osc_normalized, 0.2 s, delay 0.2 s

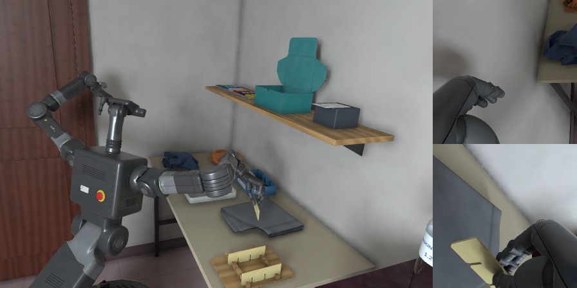R 348 -572 917, -29 -29 -91, 57 -82 7, 0, tips 15 39 125, 24 53 126, 7 53 126, -10 42 56, -22 42 51. L 408 419 1163, 0 0 -100, -100 0 0, 96, tips 15 12 123, 21 -106 124, 4 -106 125, -13 -107 122, -28 -104 102. Base. Camera -795 -1004 1566, 83 47 -31, 51 -86 5

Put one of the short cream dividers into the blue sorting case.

[0.246, 0.114, -0.007, -0.012, 0.022, 0.356, 1.00, 0.000, 0.000, 0.000, 0.000, 0.000, 0.000, 0.000, 0.000, 0.000, 0.000, 0.000, 0.000, 0.000, 0.000, 0.000, 0.000, 0.000, 0.000, 0.000, 0.000, 0.000, -1.00, 0.000, 0.000, 0.000, 0.000, 0.000, 0.000, 0.000, 0.000, 0.000, 0.000, 0.000, 0.000, 0.000, 0.000, 0.000, 0.000, 0.000, 0.000]
